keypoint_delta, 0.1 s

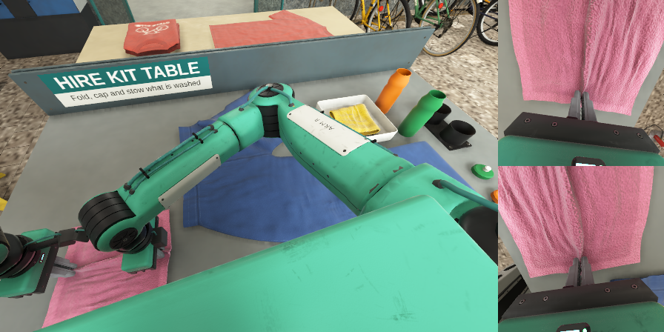R -217 528 120, 0 100 0, -20 0 98, 4. L -415 529 80, 0 100 0, 19 0 -98, 4. Base. Camera 544, 0 82 58, 100 0 0

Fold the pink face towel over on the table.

R499489504499500504501500495 L498489505500499502502500493 B500500500
